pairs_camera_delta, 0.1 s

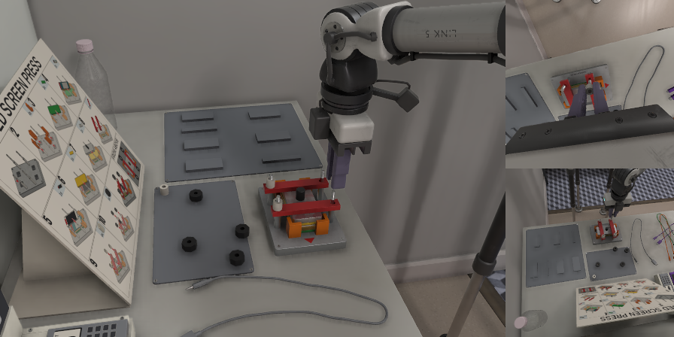R 127 13 710, 0 82 57, 16 56 -81, 14. Base. Camera 1268, 0 -82 -57

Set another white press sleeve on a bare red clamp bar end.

position x=+0 y=+2 z=+2 rotation rx=+0.0 ry=-0.1 rz=+0.1 grip=-5 | base forward=+0 left=+0 turn_left=+0.0
